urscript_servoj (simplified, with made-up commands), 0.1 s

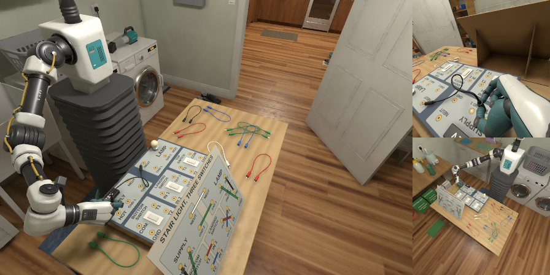R joints 24 52 63 102 -85 -20, 449 -436 112, -19 71 -68, 97 26 0, 2, tips 17 34 106, 18 58 108, 7 45 63, -10 43 55, -22 42 50. Torso joints 445. Base. Camera 913 -711 830, -29 68 -67, 91 41 3
servoj([0.4110, 0.9006, 1.0920, 1.7810, -1.4776, -0.3465])
rq_move(248)
set_thumb([0.017, 0.034, 0.106])
set_index([0.018, 0.058, 0.108])
set_middle([0.007, 0.045, 0.063])
set_ring([-0.010, 0.043, 0.055])
set_little([-0.022, 0.042, 0.050])
set_torso([0.445])
set_base([0.000, 0.000, 0.0000])

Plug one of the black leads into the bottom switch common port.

servoj([0.3774, 0.9476, 1.2024, 1.7866, -1.4419, -0.2838])
rq_move(255)
set_thumb([0.018, 0.042, 0.102])
set_index([0.019, 0.051, 0.104])
set_ring([-0.010, 0.044, 0.055])
set_little([-0.021, 0.042, 0.051])
set_base([0.000, 0.000, -0.0006])
